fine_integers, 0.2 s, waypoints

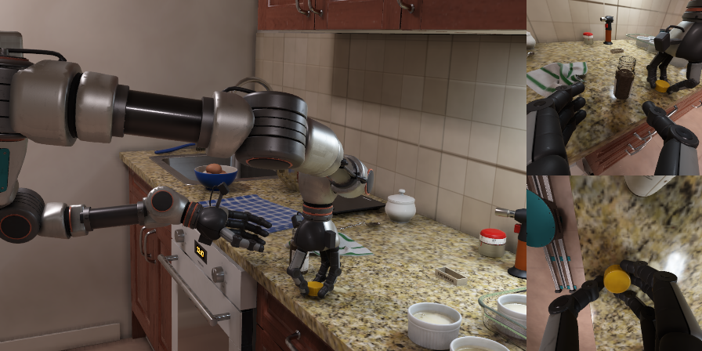R 648 -302 19, -1 0 -100, 98 -19 -1, 32, tips 0 -21 144, 23 17 146, 0 29 146, -23 4 146. L 662 -109 64, 67 -68 -30, -71 -70 0, 84, tips 0 52 145, 23 -50 146, 0 -50 146, -23 -50 147. Camera -191 -1120 511, 63 74 -22, 77 -64 3
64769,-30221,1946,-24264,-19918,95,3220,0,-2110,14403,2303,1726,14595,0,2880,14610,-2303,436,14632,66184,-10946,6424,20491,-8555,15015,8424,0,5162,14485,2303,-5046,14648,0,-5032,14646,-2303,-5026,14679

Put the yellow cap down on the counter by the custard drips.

64825,-30141,1586,-24276,-19932,84,1735,0,784,12907,2303,-293,13678,0,367,13682,-2303,-34,14460,64669,807,12473,22472,-9343,12967,8505,0,5185,14464,2303,-5053,14612,0,-5090,14614,-2303,-4982,14661
